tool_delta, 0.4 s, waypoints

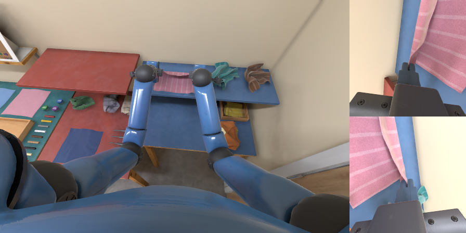R 119 551 597, 7 61 79, 5 -79 61, 2. L -93 550 618, 11 61 78, -8 79 -61, 2. Base. Camera 1754, 0 86 52, 100 0 0

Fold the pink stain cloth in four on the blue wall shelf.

R501469486495500500499 L501531487506499501498 B500500500
